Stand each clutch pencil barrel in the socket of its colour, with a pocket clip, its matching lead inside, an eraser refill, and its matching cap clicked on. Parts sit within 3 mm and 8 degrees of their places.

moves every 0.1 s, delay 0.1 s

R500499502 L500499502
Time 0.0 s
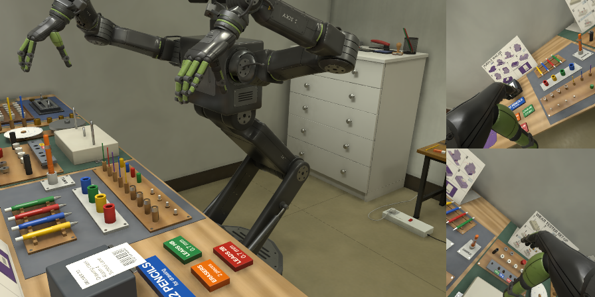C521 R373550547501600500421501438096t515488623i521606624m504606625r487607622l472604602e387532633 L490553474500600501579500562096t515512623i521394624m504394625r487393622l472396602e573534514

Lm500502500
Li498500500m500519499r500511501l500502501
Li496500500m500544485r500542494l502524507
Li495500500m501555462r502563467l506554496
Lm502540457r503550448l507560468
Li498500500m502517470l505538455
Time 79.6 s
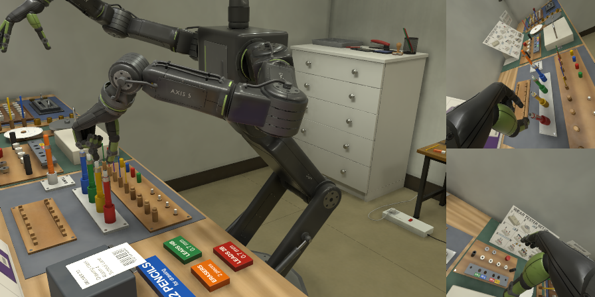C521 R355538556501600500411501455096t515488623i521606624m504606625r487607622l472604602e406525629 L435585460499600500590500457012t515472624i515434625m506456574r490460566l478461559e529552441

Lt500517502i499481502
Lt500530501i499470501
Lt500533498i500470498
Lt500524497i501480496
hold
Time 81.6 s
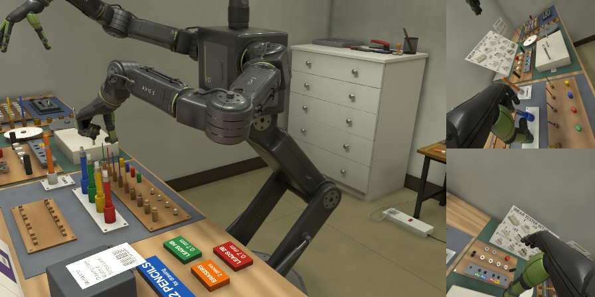C521 R355538557501600500411501455096t515488623i521606624m504606625r487607622l472604602e406525629 L419593506497600502590504457018t517477606i517431608m506456574r490460566l479461560e505557447

L485510551501500502500t500499500
L485510549t501496500i500501500
L487513543t500498500
L490515533t500497499i500504498m500500499r500500499l500500499
L495515518501500501500t500498500i499500500m500500501r500499500l500501500
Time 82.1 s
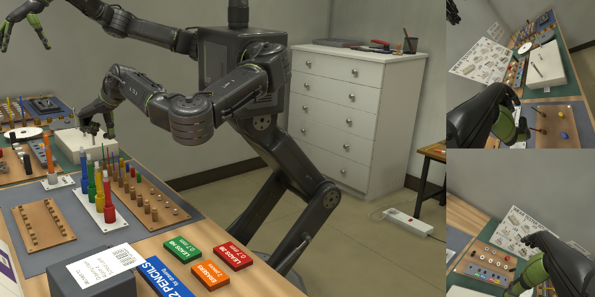C521 R355538557501600500411501455096t515488623i521606624m504606625r487607622l472604602e406525629 L411600531495600503590506457015t517475606i517434608m506456574r490460566l479461560e486562459

L500513505t500497499i500503499m500500499r500500499l500500499
L502508500t500499501i500498501m500500501r500500501l500500501
L502502499
hold
hold
hold
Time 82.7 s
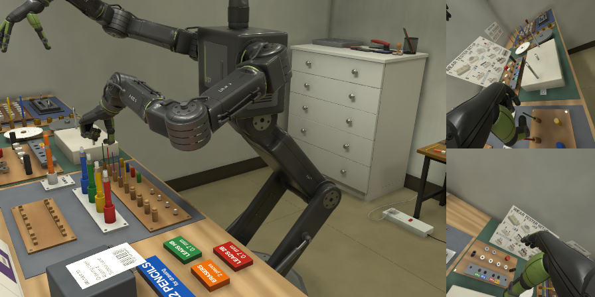C521 R355538557501600500411501455096t515488623i521606624m504606625r487607622l472604602e406525629 L410605534494600504590507457012t517472607i518433608m506456574r490460566l478461560e483566462

hold
Ll500500499
hold
L502499499
L502499498
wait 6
L501502501
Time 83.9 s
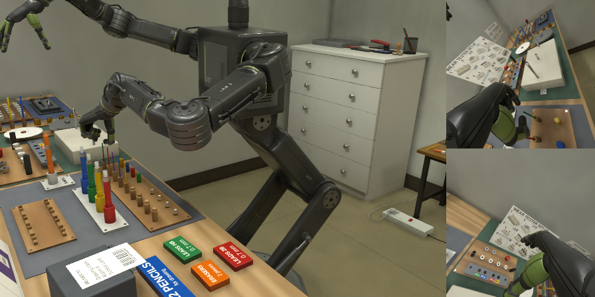C521 R355538557501600500411501455096t515488623i521606624m504606625r487607622l472604602e406525629 L410605534494600504590507457013t517472607i518433608m506456574r490460566l478461559e484566462

L501504502
L501503502
hold
hold
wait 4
L501502500t500495500i500505500
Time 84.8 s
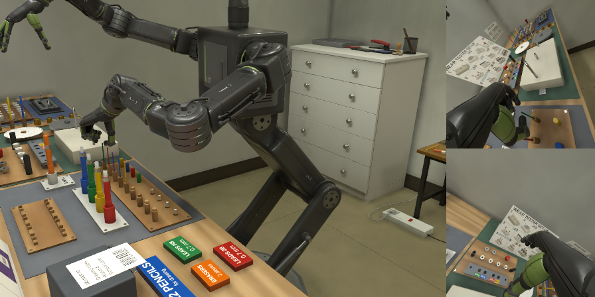C521 R355538557501600500411501455096t515488623i521606624m504606625r487607622l472604602e406525629 L410606534494600504590507457013t517472607i518433608m506456574r490460566l478461559e484567462

L501505499
L501507499i500505500
L501506499i501505500
L502503500i501505500
Lt501498500i501505500
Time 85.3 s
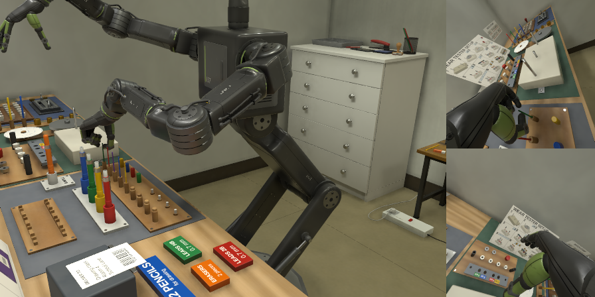C521 R355538557501600500411501455096t515488623i521606624m504606625r487607622l472604602e406525629 L410609534494600504590507457004t517467607i518440608m506456574r490460566l478461559e484569462

L501499500t500497500i500505500
Lt500496500i500505500
Li500505499
Lt500497499
Lt500500499i500501500
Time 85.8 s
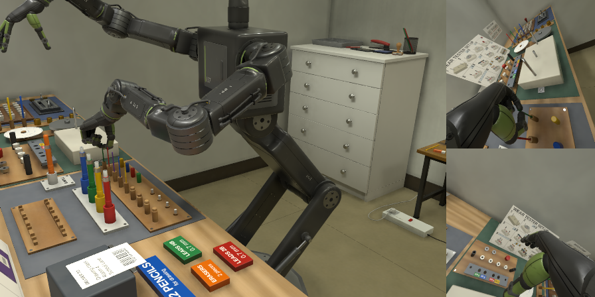C521 R355538557501600500411501455096t515488623i521606624m504606625r487607622l472604602e406525629 L410609534494600504590507457000t517463607i519447608m506456574r490460566l478461559e484569462

Li500501499m500500499r500500499
Lm500500497r500500497l501500498
Lt501499499i501502499
L501497500m500500498
L501495500i500502500m500500498r500499498
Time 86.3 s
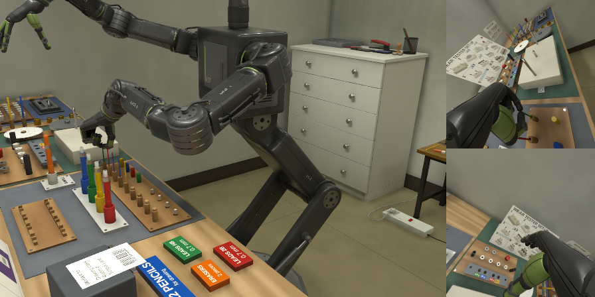C521 R355538557501600500411501455096t515488623i521606624m504606625r487607622l472604602e406525629 L410609534494600504590507457000t518464606i519448608m507456572r490460564l479461558e484569463

L501493500l500499499
L501491500
L501490500t500498500
L501491500
hold
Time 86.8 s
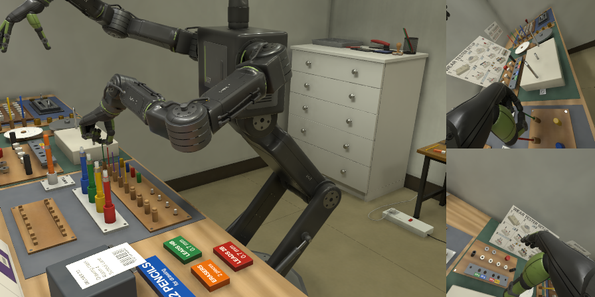C521 R355538557501600500411501455096t515488623i521606624m504606625r487607622l472604602e406525629 L410605534494600504590507457000t518464606i519449608m507456570r490459562l479460556e484567462

hold
hold
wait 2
L502493500
L502486500e497490499
L501479499
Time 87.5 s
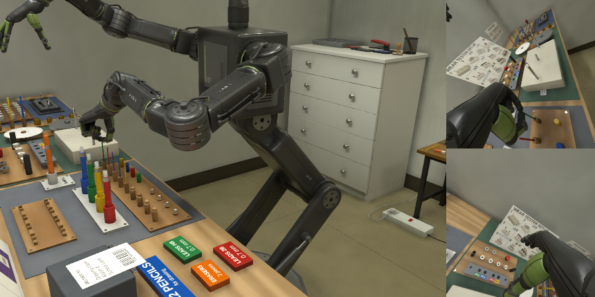C521 R355538557501600500411501455096t515488623i521606624m504606625r487607622l472604602e406525629 L410603534494600504590507457000t518464607i519449608m507456570r490459562l479460556e483567462

L502475497
L503474486
L504476473
L506478461
L507478454
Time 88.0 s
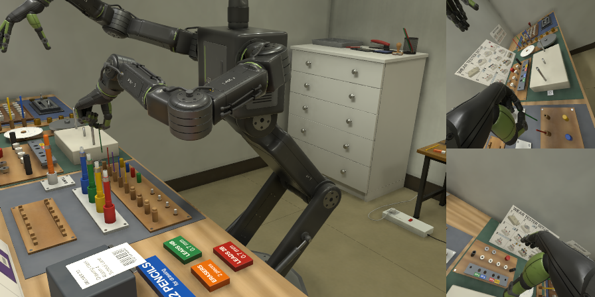C521 R355538557501600500411501455096t515488623i521606624m504606625r487607622l472604602e406525629 L411591526494600504590507457000t518464607i519449608m507456570r490459562l479460556e485559458

L507478452
L507478451
L507478452e527487484
L507479453
L506481457499500500500
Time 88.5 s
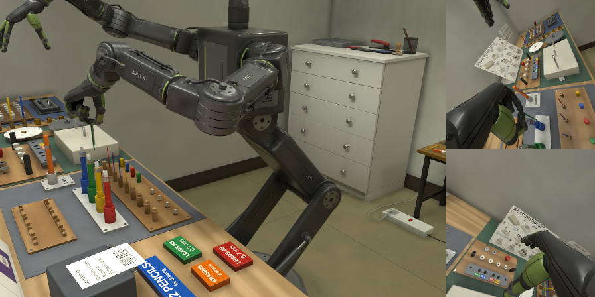C521 R355538557501600500411501455096t515488623i521606624m504606625r487607622l472604602e406525629 L414580500494600504590507457000t518464607i519449608m507456570r490459562l479460556e500553448

L506483463
L504490474
L503497484
L502501494
L501500499
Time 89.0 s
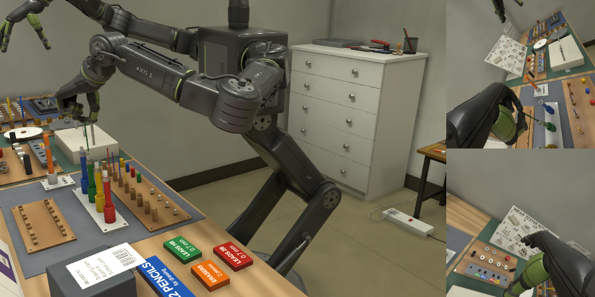C521 R355538557501600500411501455096t515488623i521606624m504606625r487607622l472604602e406525629 L416575485494600503590507457000t518464607i519449608m507456570r490459562l479460556e508551445

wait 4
L501499501
L501499502
hold
hold
hold
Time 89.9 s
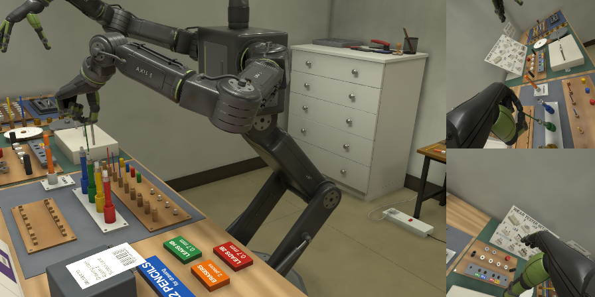C521 R355538557501600500411501455096t515488623i521606624m504606625r487607622l472604602e406525629 L416575485494600503590507457000t518464607i519449608m507456570r490459562l479460556e508551445

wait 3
L500500501
L500501501
L500502501
L500503500
L501504500
L501505501
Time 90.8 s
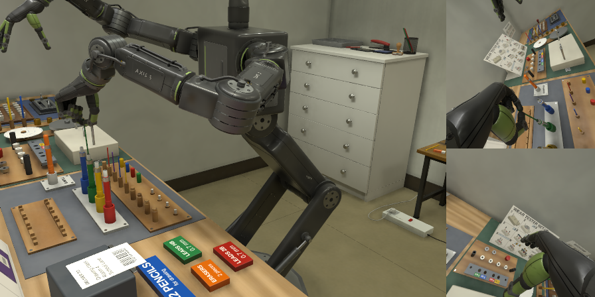C521 R355538557501600500411501455096t515488623i521606624m504606625r487607622l472604602e406525629 L416577485494600503590507457000t518464607i519449608m507456570r490459562l479460556e508552445

L501507501501500501500
L502510500
L502514499501500501500
L502518500501500502500
L501524500
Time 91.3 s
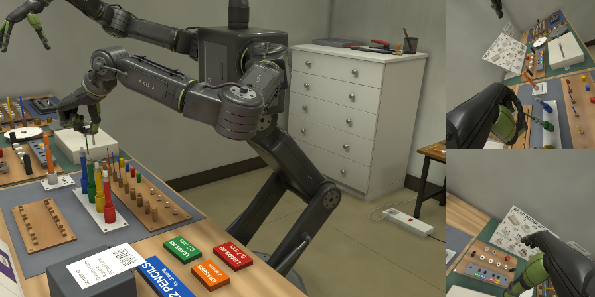C521 R355538557501600500411501455096t515488623i521606624m504606625r487607622l472604602e406525629 L416582485492600505590509457000t518464607i519449608m507456570r490459562l479460556e510554445

L501527500
L501523500
L501516501
L501507501e500500500
hold
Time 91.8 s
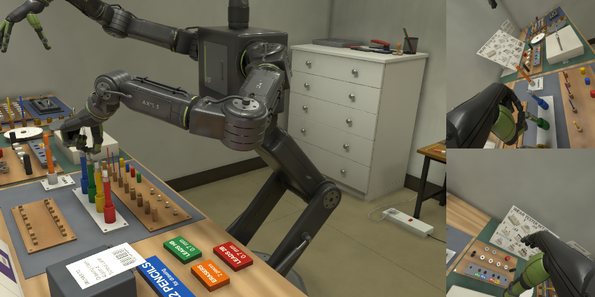C521 R355538556501600500411501455096t515488623i521606624m504606625r487607622l472604602e406525629 L416594485492600505590510457000t518464607i519449608m507456570r490459562l479460556e512560445

hold
hold
Lt500499500
L500497501i500501500
L501492501t500501500i500499500
L501489504t500503500i500497500
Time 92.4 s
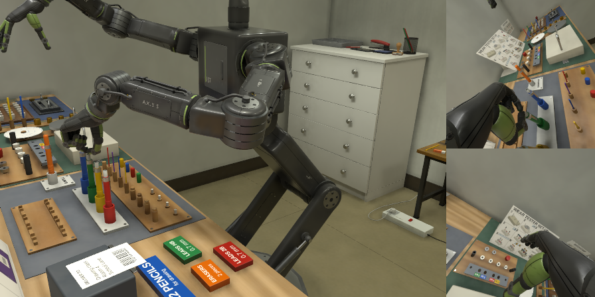C521 R355538556501600500411501455096t515488623i521606624m504606625r487607622l472604602e406525629 L416594485491600505590510457000t518464607i519448609m507456570r490459562l479460556e512559445

L501494518t500505500i499495500
L501502534499500499500t499512500i498485499m500500502r500500502l500500501
L501507545t500507500l500500502
L501510552t500503499i499492499m500500502r500500502l500501502
L501511555i500498500m500500502r500500502
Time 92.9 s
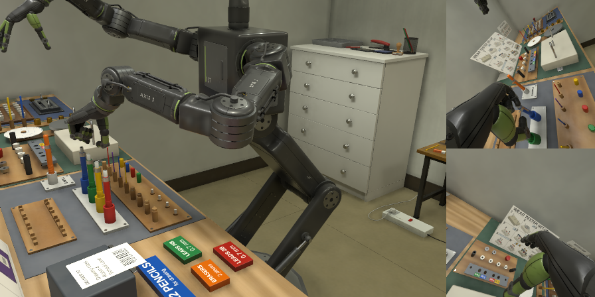C521 R355538557501600500411501455096t515488623i521606624m504606625r487607622l472604602e406525629 L416594501492600504590509457014t517474607i517434607m507456572r490459564l478460558e507559447

L502511553499500499500
L502513546m500500502r500501501l501500501
L501516537e479509515
L501516521
L501514507
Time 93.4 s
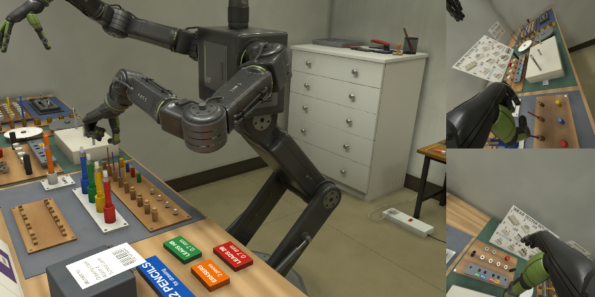C521 R355538557501600500411501455096t515488623i521606624m504606625r487607622l472604602e406525629 L416602525494600503590507457013t518473606i518433608m507456574r490460566l479461559e493565455

L502508500
L501502499
hold
L501499500
hold
hold
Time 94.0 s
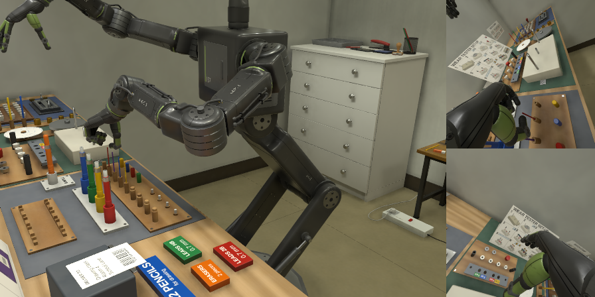C521 R355538557501600500411501455096t515488623i521606624m504606625r487607622l472604602e406525629 L416605525493600503590507457013t518473606i518433608m507456574r490460566l479461559e492567456

hold
hold
L501499499
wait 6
L501503500t500495500i500505500
L501507500
L501509500i500505500
L501508500i501505500
L501505500t500499500i501505500
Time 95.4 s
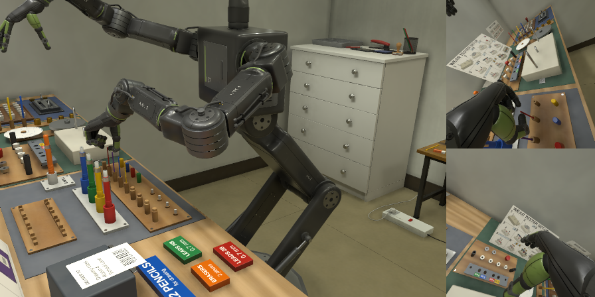C521 R355538557501600500411501455096t515488623i521606624m504606625r487607622l472604602e406525629 L416608525493600503590507457006t518468606i518438608m507456574r490460566l479461559e493568456

Lt500498500i501505500
Lt500497500i500505500
Lt500496500i500505500
Li500505500
Lt500497500
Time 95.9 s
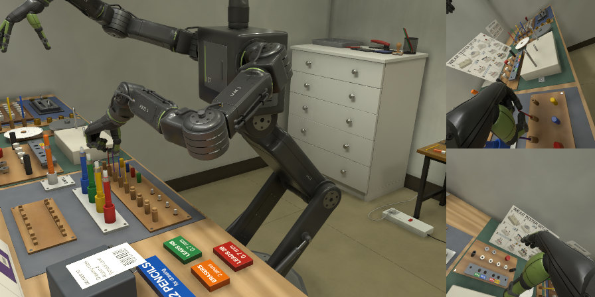C521 R355538557501600500411501455096t515488623i521606624m504606625r487607622l472604602e406525629 L416609525493600503590507457000t518465606i519446608m507456574r490460566l479461559e493569456

Lt500497500
Lt500500499i500501499m500500499
Lm500500498r500499498l500500498
Lt500499499i500503498m500500497
L501497500r500500498l500500498
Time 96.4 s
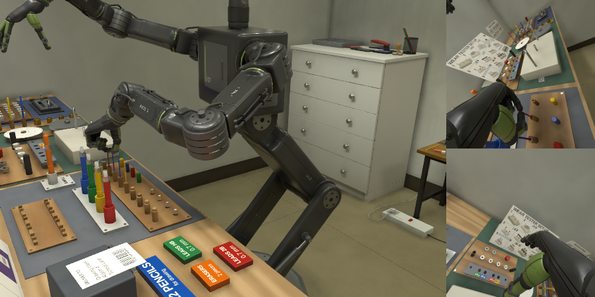C521 R355538557501600500411501455096t515488623i521606624m504606625r487607622l472604602e406525629 L416609525493600503590507457000t517464606i519448608m507456573r490460565l479461558e493569456

L501495500m500500498r500500498
L501492500i500502500
L501491500l500500499
L501491500
L501492500
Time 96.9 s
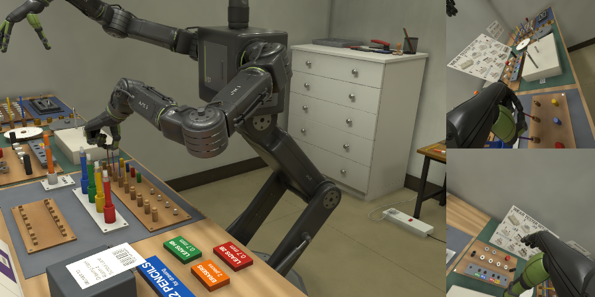C521 R355538557501600500411501455096t515488623i521606624m504606625r487607622l472604602e406525629 L416606525493600503590507457000t517464606i519449608m507456571r490460563l479461557e493568456

L501494500
hold
hold
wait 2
L501493500
L501485500
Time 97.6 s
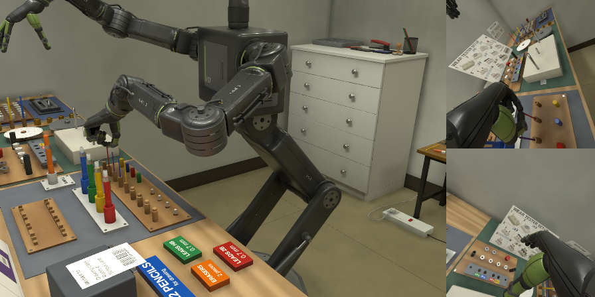C521 R355538557501600500411501455096t515488623i521606624m504606625r487607622l472604602e406525629 L416605525493600503590507457000t517464606i519449608m507456571r490460562l479461556e492567456

L501478500
L502475498
L506475484
L510478467
L512481455
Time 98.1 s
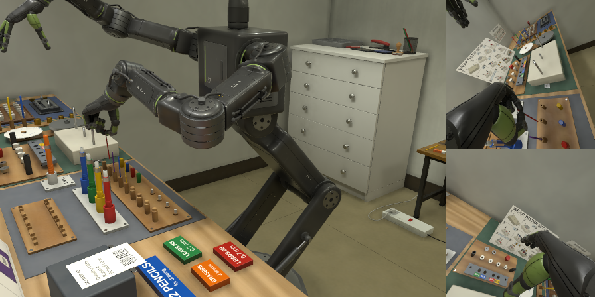C521 R355538557501600500411501455096t515488623i521606624m504606625r487607622l472604602e406525629 L417594522493600503590507457000t517464606i519449608m507456571r490460562l479461556e493562454

L514483451e535486481
L515483449
L514482449
L513483450
L513483450
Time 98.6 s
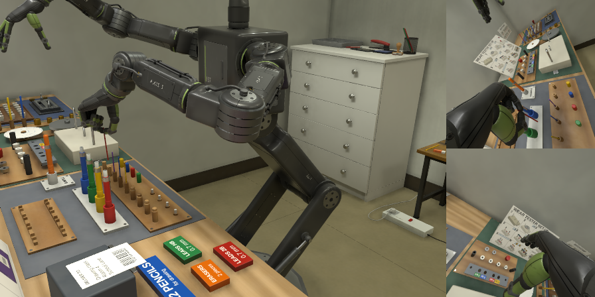C521 R355538556501600500411501455096t515488623i521606624m504606625r487607622l472604602e406525629 L424585496493600503590508457000t517464606i519449608m507456571r490460562l479461556e512555444

L514483450
L514483450
L513484454
L511486459
L508492471
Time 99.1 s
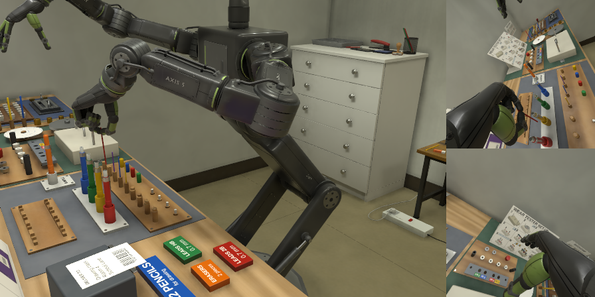C521 R355538556501600500411501455096t515488623i521606624m504606625r487607622l472604602e406525629 L432575467493600504590508458000t517464606i519449608m507456571r490460562l479461556e528551441

L505499484
L503501494
hold
hold
hold
hold
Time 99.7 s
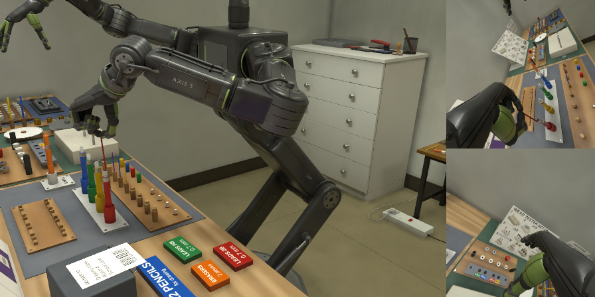C521 R355538556501600500411501455096t515488623i521606624m504606625r487607622l472604602e406525629 L434575460493600503590507458000t517464606i519449608m507456571r490460562l479461556e529551441

L500499502
hold
L500499502
hold
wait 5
L499499502
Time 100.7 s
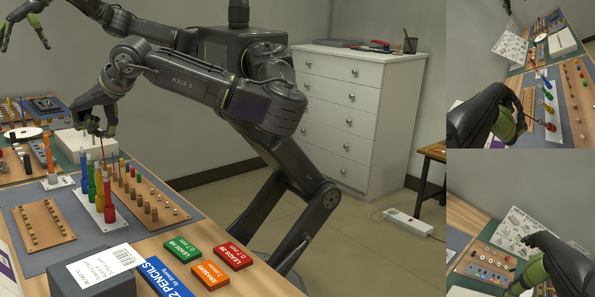C521 R355538556501600500411501455096t515488623i521606624m504606625r487607622l472604602e406525629 L433575461493600503590507458000t517464606i519449608m507456571r490460562l479461556e529551441

L499499503
L499500502
L500502501e498498500
L501504501e499499500
L501505501e501500500
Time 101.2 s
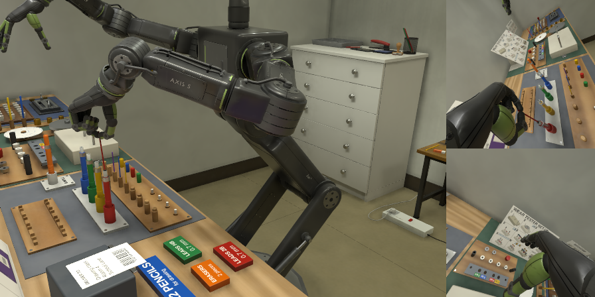C521 R355538556501600500411501455096t515488623i521606624m504606625r487607622l472604602e406525629 L433576461494600503590507457000t517464606i519449608m507456571r490460562l479461556e528551441

L501506501
L502506500500500501500
L503507500501500502500
L503507500502500504500
L503512500
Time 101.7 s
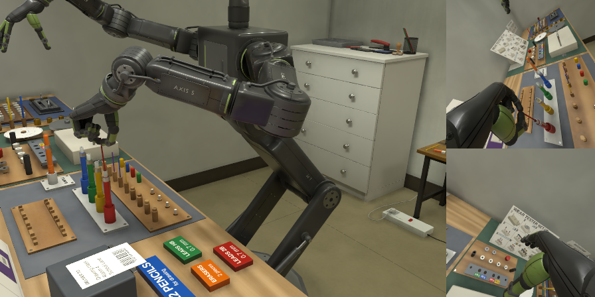C521 R355538556501600500411501455096t515488623i521606624m504606625r487607622l472604602e406524629 L433580461491600504590510458000t517464606i519449608m507456571r490460562l479461556e531552441

L502518500501500502500
L501524500
L500526500
L500520501
L501513501
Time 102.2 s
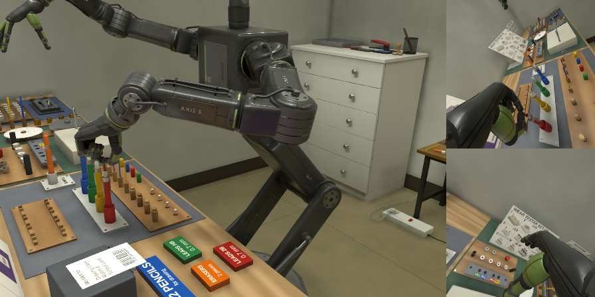C521 R355538556501600500411501455096t515488623i521606624m504606625r487607622l472604602e406524629 L433592461489599506590513458000t517464606i519449608m507456571r490460562l479461556e534555442

L501506501
hold
hold
Lt501499500
L501497501t500499500i500501500
L501493501t500501500i500499500
